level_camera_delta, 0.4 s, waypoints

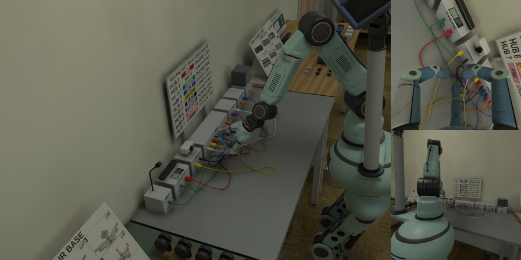R 32 997 1362, -64 75 18, 0 -24 97, 25, tips 0 -20 132, 18 10 133, -18 10 132. Base. Camera 1977, -5 55 83, 100 9 0

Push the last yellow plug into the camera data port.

R526466487499496502501t500500500i500500500m500500500 B500500500
